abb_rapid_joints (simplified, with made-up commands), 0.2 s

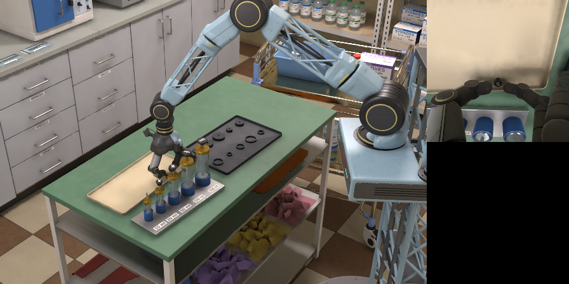R joints 17 54 8 92 -11 34 124, 765 -150 27, 0 0 -100, -60 -80 0, 20, tips 0 -23 158, 30 122 159, 0 20 160, -30 125 157. Torso joints 626. Camera 464 1643 1300, 6 -84 -53, -100 -7 0
MoveAbsJ [17.3,54.3,7.7,92.3,-11.5,34.3,123.7], v10, fine, tool0;
g_MoveTo 20.3;
Set_thumb [0.0,-23.1,157.6];
Set_index [30.3,122.5,159.0];
Set_middle [0.0,20.5,160.5];
Set_ring [-30.3,124.9,156.8];
Set_torso [625.8];

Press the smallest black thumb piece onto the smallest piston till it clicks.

MoveAbsJ [17.9,54.9,8.6,92.3,-13.1,33.8,124.9], v40, fine, tool0;
g_MoveTo 19.7;
Set_thumb [0.0,-23.2,157.7];
Set_index [30.3,125.6,155.9];
Set_middle [0.0,20.1,160.6];
Set_ring [-30.3,125.0,157.0];
